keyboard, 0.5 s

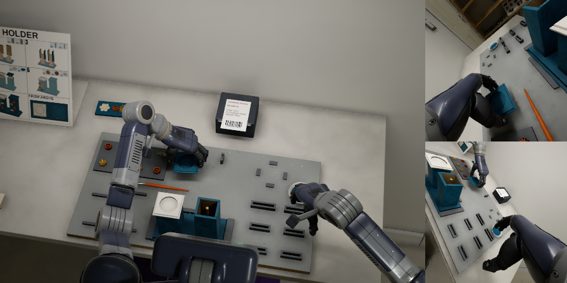R 206 1426 795, 0 100 0, -34 0 94, 83, tips 15 -2 124, 24 95 126, 7 96 125, -10 40 66, -22 39 59. L -103 1552 1044, 3 100 0, -100 3 5, 66, tips 15 -6 125, 24 -87 126, 7 -87 125, -10 -41 58, -21 -38 54. Base. Camera 1621, -1 81 58, 100 2 0

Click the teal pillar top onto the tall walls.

L> d1 r13 s3 x14
